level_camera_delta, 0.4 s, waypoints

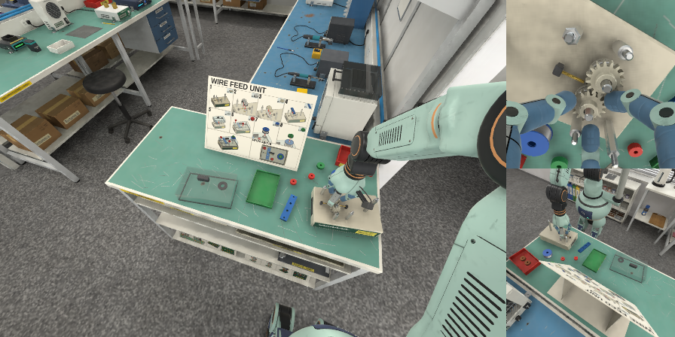R 277 615 319, -1 100 0, -98 -1 22, 31, tips 0 -24 147, 20 11 147, -20 12 146. Base. Camera 1525, 0 82 58, 100 0 0

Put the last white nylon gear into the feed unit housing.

R500493500500500500502t500500499i501500501m500500500
